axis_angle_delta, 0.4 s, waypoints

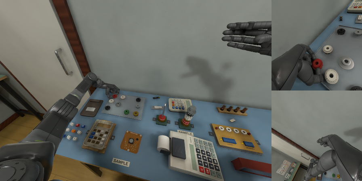R 461 -113 505, -19 98 -3, 98 19 -1, 96, tips 15 -12 123, 21 106 124, 4 106 125, -13 107 122, -28 104 102. L 580 403 8, -17 -35 -92, -90 44 0, 17, tips 17 -25 107, 17 -69 108, 6 -44 65, -10 -42 58, -22 -41 53. Camera 103 32 568, 70 28 -65, 36 -93 -2

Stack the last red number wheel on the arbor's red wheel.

right position: 0.0 0.0 0.0; rotation: 0.36 -0.59 -0.72 0.1
left position: -0.3 -1.2 2.5; rotation: -0.46 0.62 0.64 0.3; gripper: 0.1; thumb: 0.2 -1.4 -0.5; index: 0.2 1.3 -0.5; middle: 0.0 0.0 0.0; ring: 0.0 0.0 0.0; little: 0.0 -0.1 -0.1
